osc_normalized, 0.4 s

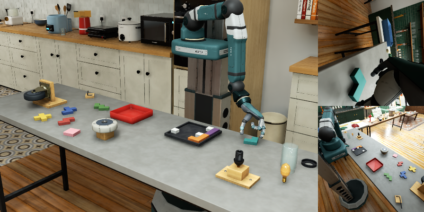R 286 499 894, 54 13 -83, -23 97 0, 49, tips 15 3 124, 15 90 125, 6 44 74. Base. Camera 1722 1195 1561, -71 -62 -33, -66 76 -1

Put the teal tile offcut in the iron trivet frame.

[0.000, -0.006, -0.012, 0.060, -0.184, 0.134, -0.03, 0.000, 0.000, 0.000, 0.000, 0.000, 0.000, 0.000, 0.000, 0.000, 0.000, 0.000, 0.000]
